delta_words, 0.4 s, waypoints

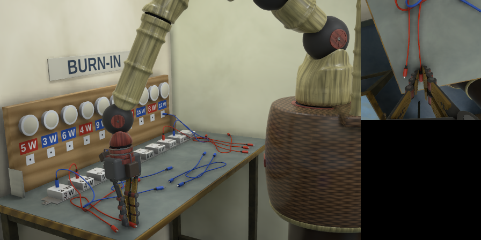R -156 509 1054, 5 100 -5, 66 0 75, 10. Base. Camera 1309, -1 22 98, 100 3 0

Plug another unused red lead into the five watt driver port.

R left 4 up 58 away 8 tipaway 2 tipleft 1 close 10 B500500500
